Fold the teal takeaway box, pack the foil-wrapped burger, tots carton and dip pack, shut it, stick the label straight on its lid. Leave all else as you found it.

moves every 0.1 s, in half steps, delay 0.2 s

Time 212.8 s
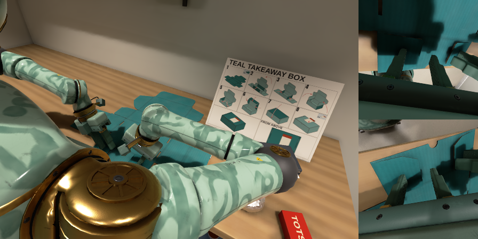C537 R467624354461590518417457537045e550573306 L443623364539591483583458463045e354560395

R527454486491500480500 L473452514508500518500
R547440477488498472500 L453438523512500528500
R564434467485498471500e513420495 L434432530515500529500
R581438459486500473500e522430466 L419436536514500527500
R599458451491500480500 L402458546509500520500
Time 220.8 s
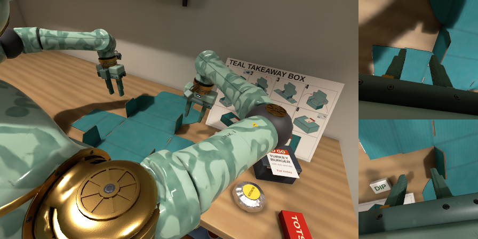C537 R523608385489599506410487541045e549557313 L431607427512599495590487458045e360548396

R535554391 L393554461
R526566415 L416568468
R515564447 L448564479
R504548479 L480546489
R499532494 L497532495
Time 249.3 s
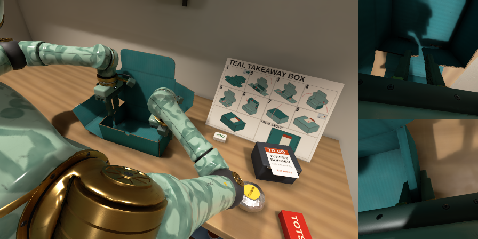C537 R498625384513593534594499466010e532599312 L441610400501600502465502406027e368556397

R503504505504500500495
hold
R503506505
R503514505
R503520505
R503526505
R503530505
hold
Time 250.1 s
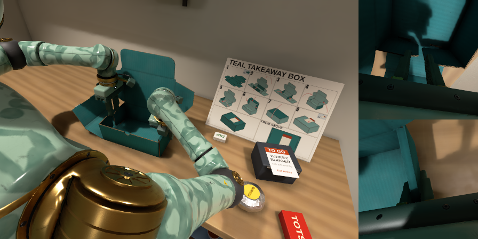C537 R498625384513593533594499466009e532599312 L441610400501600502465502406027e368556397

hold
R503532505504500500510
R503532505504500500504
R503532505
hold
hold
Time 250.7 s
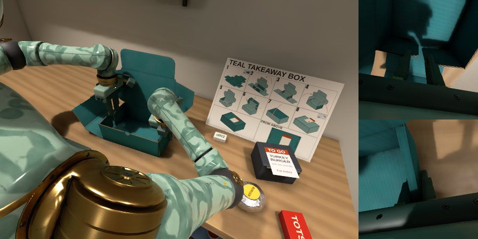C537 R497626384511594532594500466013e532599312 L441610400501600502465502406028e368556397

R506514506507500496517
R506502506
R506490506
R503482505
R501486506
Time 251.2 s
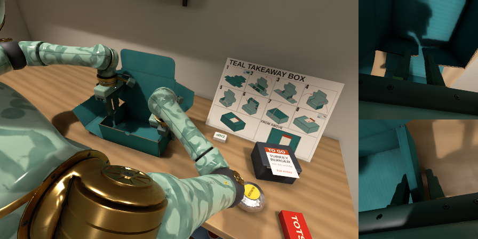C537 R498624384512593534594500466030e533598312 L441610400501600502465502406027e368556397

R500494504
hold
hold
hold
R501504502500500500480
R501506502
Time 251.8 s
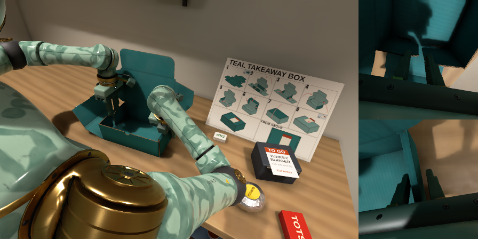C537 R498622384513593536594500466030e533597312 L441610400501600502466502406027e368556397

R501508502
R502508503
R502512503
R502514503
R503518501
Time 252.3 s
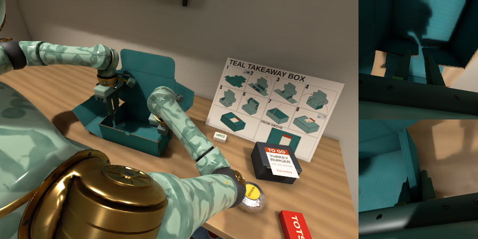C537 R498623384513593536594500466011e533598312 L441610400501600502466502406027e368556397

R503522501
R501526502
R502528503
hold
hold
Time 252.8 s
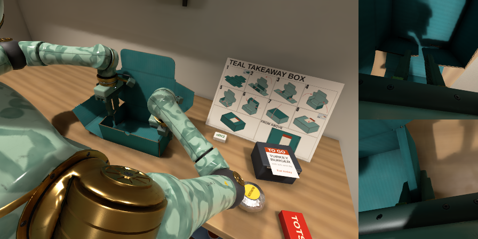C537 R498625384512593534594500466011e532599312 L441610400501600502465502406028e368556397

R505518504e493518488
R505512504
hold
hold
R503512505
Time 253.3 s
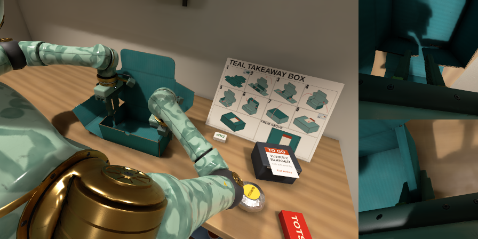C537 R498625384512594533594500466011e532599312 L441610400501600502465502406027e368556397

hold
R503512505505500497489
hold
hold
hold
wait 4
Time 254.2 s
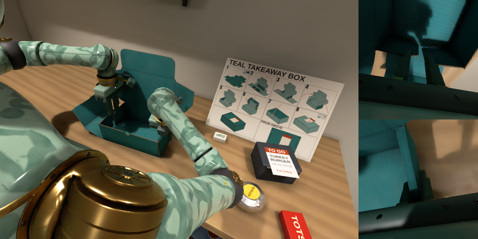C537 R498625384513594533594499466009e532599312 L441610400501600502465502406027e368556397

hold
R501516506
R501520506
R501526506
R501528506
R503530505
hold
hold
R503504505500500500500
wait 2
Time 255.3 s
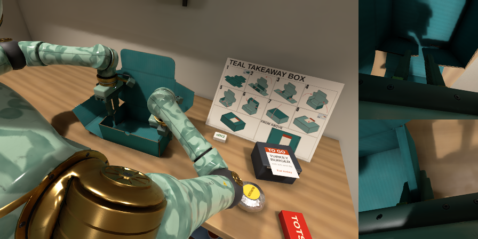C537 R498625384513594532594499466009e532599312 L441610400501600502465502406028e368556397

hold
R501502502500500500500
hold
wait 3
R500510504502500499510
R500524504506500499504
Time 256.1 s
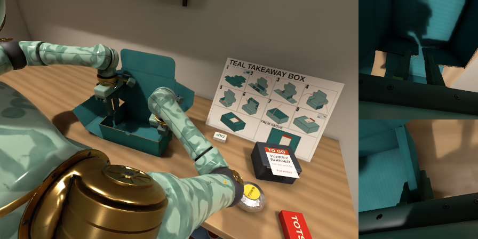C537 R498625384513594532594499466011e532599312 L441610400501600502466502406027e368556397

R500530504507498500500
R504530502
R504530502
hold
R505528504507500496500
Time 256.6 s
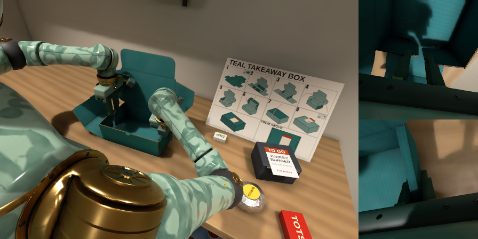C537 R497626384511594532594501467013e532599312 L441610400501600502465502406028e368556397

R505526504507500496497
hold
R505526504509500495500
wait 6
R506522503507500489505
R511518503505500485500
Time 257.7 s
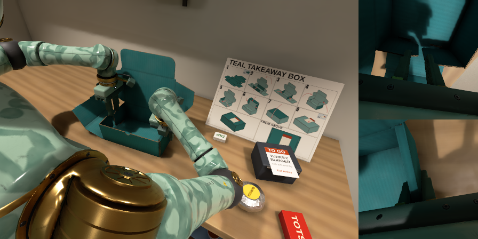C537 R497626384510594532594501466012e532599312 L441610400501600502465502406028e368556397

R511518503504500484500
R511518503504500484500
R511522503505500485500
R508526502
R508530502507502491500
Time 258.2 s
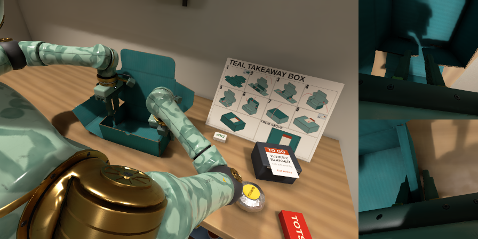C537 R498625383517594530594493468019e531598314 L441610400501600502465502406028e368556397

R508534502
hold
hold
R506524503509502495500 L499526503503500501500
R505516504509502499500 L499528503510500497500
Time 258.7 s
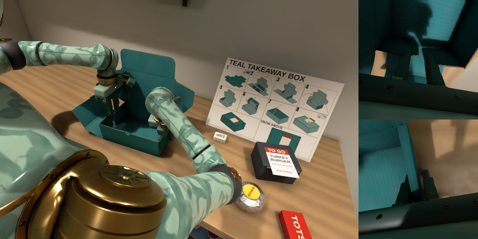C537 R498626383517594530595493468018e531598314 L441610400501600503465503406027e368556397

R505512504511502498500 L499528503513500495500
R505510504511502498500 L498528501514500496500
L498528501508500498500
R504512502
hold
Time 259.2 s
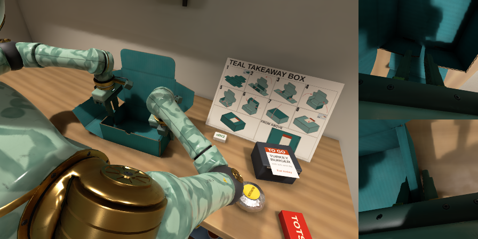C537 R498625384515594531594496466017e532598313 L441610400505599515466516407025e366557397

hold
R505512501504498491500
R510512501501498486500
R512512500501500486500e493510500
R512514500501500486500
R510520501503500489500
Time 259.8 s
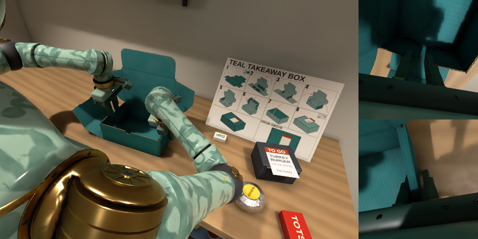C537 R499625384519593530594491467018e531597314 L441610401506599516466517408025e366557397

R510526501
R509530499
R509534499
R509534499
hold
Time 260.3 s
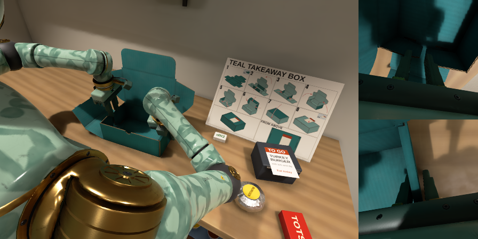C537 R499626384521593530594489468019e531598314 L441610401506599516466517408026e366557397

R510532501
hold
R510530501 L500518496493502504540
R510522501 L491476493486516508500
R512514500 L482432492480534509500
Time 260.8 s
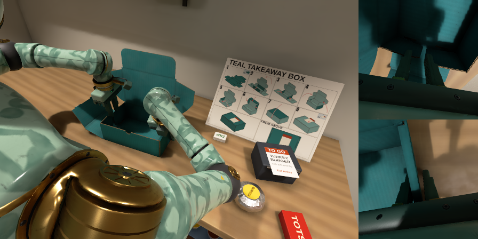C537 R499626383521594528594489468020e531598315 L440609401504599515463515408044e366557397

L469422502489554502500
R508514502 L457436514503570494500
R504514502 L449452521511574487500
L449458523513574487500
L441478530516574491500
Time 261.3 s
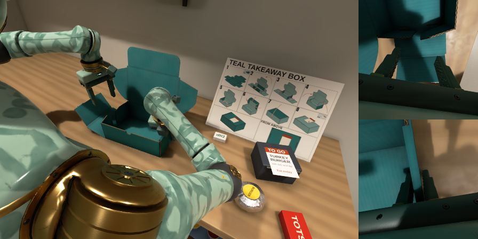C537 R500626383523593528594487467018e531597315 L431593402512599509424515437066e353552395

L433500540519574493500
L426514544520572495500
L424518545521572497500
L422520546524574497500
L424528545523568496500
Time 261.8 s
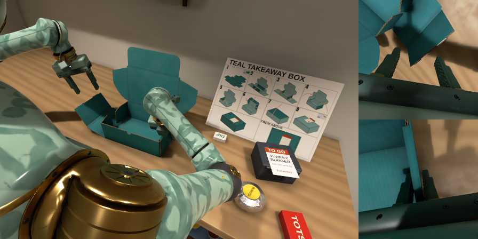C537 R500625383523593529594487467018e531597315 L411592411527595514404526504066e330561385

L432568535515542498500
L450606522
L485598506
L519568493500500500500
L547536481
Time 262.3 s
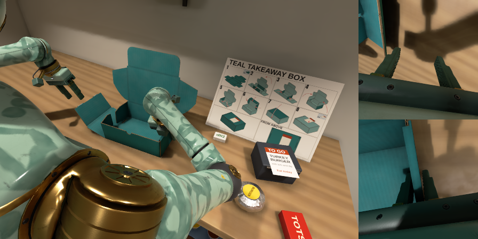C537 R500625383523593529594487467017e531597315 L397611419533593515411525538066e317568373

L561512478
L569498475
L571492474501500502500
L563478477505500504500
L554464482509498507500
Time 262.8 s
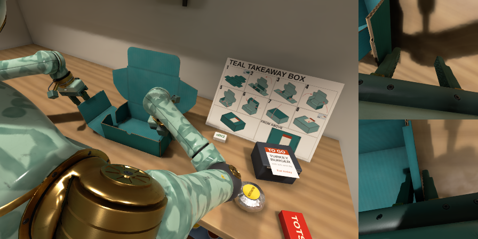C537 R500625383523593529594487467017e531597315 L414614412532593516411524538065e327574380

L552462481511496507500
L556466481511496507500
L558472480511496510500
L558476480512494512500
L560482479513494513500
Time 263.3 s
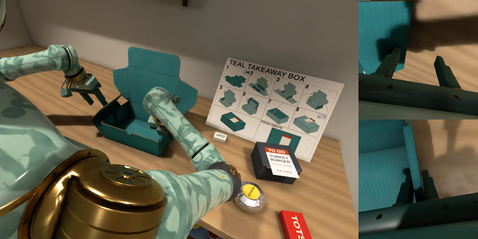C537 R500625383523593529593487467018e531597315 L428604407524594526408513537065e343571390

L560490479513494513500
L558500480509496511500
L555508479507496508500
L545520483503498505500
L534526487501500502500
